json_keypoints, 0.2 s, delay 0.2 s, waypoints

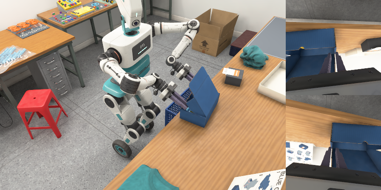R 527 -109 115, 87 2 -49, 1 100 6, 18. L 520 121 114, 87 2 -49, -6 100 -6, 18. Base. Camera 873 -993 1058, -45 59 -67, 83 56 -6
{"right": {"points": [421.7, -111.9, 173.7, 526.4, -128.1, 114.3, 526.8, -90.1, 116.6]}, "left": {"points": [415.3, 118.3, 172.2, 518.7, 140.1, 112.4, 521.0, 102.2, 114.6]}, "base": [0.0, 0.0, 0.000]}

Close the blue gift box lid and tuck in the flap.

{"right": {"points": [401.8, -146.6, 224.6, 497.8, -174.3, 151.7, 497.7, -114.3, 153.5]}, "left": {"points": [397.1, 152.9, 218.8, 490.6, 190.0, 144.6, 494.4, 120.1, 147.5]}, "base": [-0.1, 0.1, 0.000]}
